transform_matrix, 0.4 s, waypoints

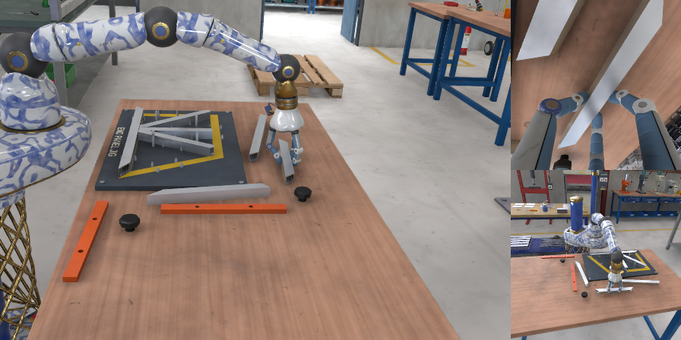R 491 -507 27, 7 -8 -99, 58 -81 10, 33, tips 0 -21 149, 22 14 148, -21 15 148. Base. Camera -686 -1162 604, 76 49 -42, 56 -82 6
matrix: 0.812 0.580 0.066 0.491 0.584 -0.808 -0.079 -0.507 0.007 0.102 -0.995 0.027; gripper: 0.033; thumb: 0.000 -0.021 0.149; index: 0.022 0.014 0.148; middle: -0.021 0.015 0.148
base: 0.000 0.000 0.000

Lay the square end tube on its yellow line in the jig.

matrix: 0.812 0.581 0.066 0.492 0.584 -0.808 -0.079 -0.507 0.007 0.103 -0.995 0.036; gripper: 0.017; thumb: 0.000 -0.001 0.139; index: 0.006 -0.001 0.139; middle: -0.005 -0.001 0.139
